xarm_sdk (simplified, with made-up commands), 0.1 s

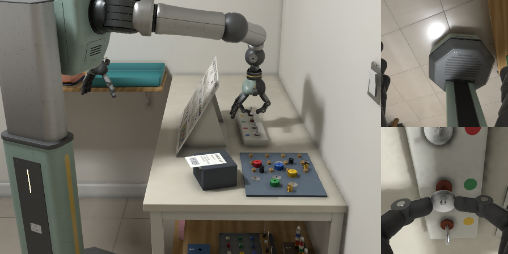R 542 -511 64, 1 0 -100, -44 90 -1, 21, tips 0 -22 129, 23 82 143, 0 17 130, -23 82 143. L 454 171 90, 0 0 -100, 0 -100 0, 126, tips 0 76 145, 23 -74 147, 0 -74 147, -23 -74 147. Base. Camera -1171 -1075 721, 83 41 -37, 44 -90 -1
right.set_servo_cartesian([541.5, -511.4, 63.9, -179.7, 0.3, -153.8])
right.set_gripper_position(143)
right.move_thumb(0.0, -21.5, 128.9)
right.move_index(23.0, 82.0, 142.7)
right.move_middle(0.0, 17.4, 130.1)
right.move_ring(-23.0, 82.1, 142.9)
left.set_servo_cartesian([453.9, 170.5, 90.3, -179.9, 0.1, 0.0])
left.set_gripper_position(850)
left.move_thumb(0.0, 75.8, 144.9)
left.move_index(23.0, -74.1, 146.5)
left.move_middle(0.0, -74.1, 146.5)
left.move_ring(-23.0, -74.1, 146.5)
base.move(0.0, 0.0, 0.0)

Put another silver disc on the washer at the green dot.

right.set_servo_cartesian([542.2, -511.5, 59.6, -179.7, 0.4, -153.8])
right.set_gripper_position(44)
right.move_thumb(0.0, -18.4, 127.5)
right.move_index(23.0, 81.7, 142.8)
right.move_middle(0.0, 13.2, 127.7)
right.move_ring(-23.0, 82.8, 142.6)
left.set_servo_cartesian([453.7, 170.4, 90.4, -180.0, 0.1, 0.0])
base.move(-0.1, -0.1, 0.0)
